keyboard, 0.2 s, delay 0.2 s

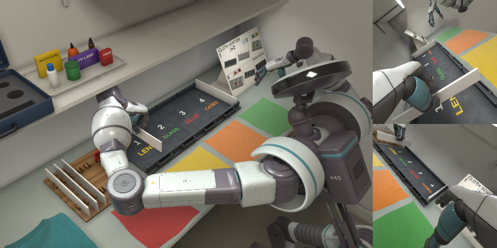R 458 956 1512, 1 100 0, -93 1 36, 119, tips 21 -14 152, 30 130 154, 6 130 155. L -188 1005 1198, 1 100 0, -67 0 -75, 0, tips 21 -47 152, 30 -67 154, 6 -68 154. Base. Camera 1131, 1 63 78, 100 -2 0

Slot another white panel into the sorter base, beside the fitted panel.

L> d23 f2 w27
